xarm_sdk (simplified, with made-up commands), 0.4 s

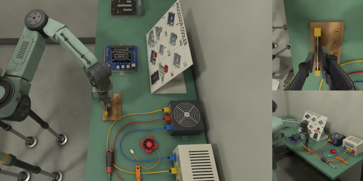R 572 89 866, 0 0 -100, 100 -2 0, 15. Camera 668 -338 1745, 5 48 -87, 100 -4 3
arm.set_servo_cartesian([571.5, 88.8, 866.0, 180.0, 0.1, 89.1])
arm.set_gripper_position(105)

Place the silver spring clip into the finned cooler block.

arm.set_servo_cartesian([571.3, 88.6, 859.4, 179.9, 0.0, 89.1])
